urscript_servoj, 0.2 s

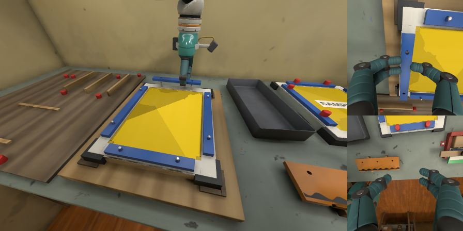R joints 87 108 -82 120 -76 79 -61, 334 -428 203, 0 0 -100, 1 -100 0, 60, tips 0 -39 145, 12 38 146, -12 38 146. L joints 83 21 -65 52 74 -88 47, 573 58 64, 0 3 -100, -100 -2 0, 14, tips 0 18 128, 12 -14 130, -12 -14 130. Torso joints 484. Base. Head 12 41. Camera 191 17 247, 74 15 -66, 20 -98 0
servoj([1.5184, 1.8875, -1.4369, 2.0857, -1.3345, 1.3806, -1.0679]) # right
rq_move(135) # right
set_thumb([0.000, -0.039, 0.145]) # right
set_index([0.012, 0.038, 0.146]) # right
set_middle([-0.012, 0.038, 0.146]) # right
servoj([1.4486, 0.3725, -1.1354, 0.9060, 1.2993, -1.5305, 0.8148]) # left
rq_move(226) # left
set_thumb([0.000, 0.018, 0.128]) # left
set_index([0.012, -0.014, 0.130]) # left
set_middle([-0.012, -0.014, 0.130]) # left
set_torso([0.484])
set_base([0.000, 0.000, 0.0000])
set_head([0.2011, 0.7220])

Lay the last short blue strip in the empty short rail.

rq_move(134) # right
set_index([0.012, 0.038, 0.147]) # right
set_middle([-0.012, 0.038, 0.147]) # right
servoj([1.4480, 0.3704, -1.1360, 0.9019, 1.2985, -1.5288, 0.8120]) # left
rq_move(255) # left
set_thumb([0.000, 0.002, 0.119]) # left
set_index([0.012, 0.000, 0.122]) # left
set_middle([-0.012, -0.001, 0.122]) # left
set_head([0.2013, 0.7206])
